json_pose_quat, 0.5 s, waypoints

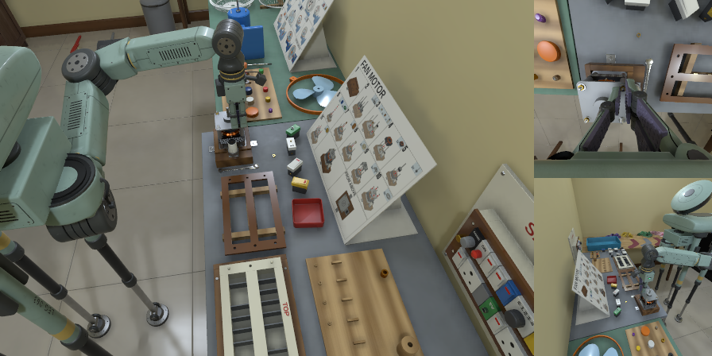R 573 312 130, 0 0 -100, 4 -100 0, 7. Base. Camera 571 -477 770, 6 66 -75, 99 -14 -4
{"arm": {"position": [0.573, 0.312, 0.130], "rotation": [0.002, -1.000, -0.019, 0.000], "gripper": 0.007}, "base": [0.000, 0.000, 0.000]}

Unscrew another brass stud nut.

{"arm": {"position": [0.575, 0.307, 0.130], "rotation": [0.000, -0.894, -0.448, 0.001], "gripper": 0.000}}
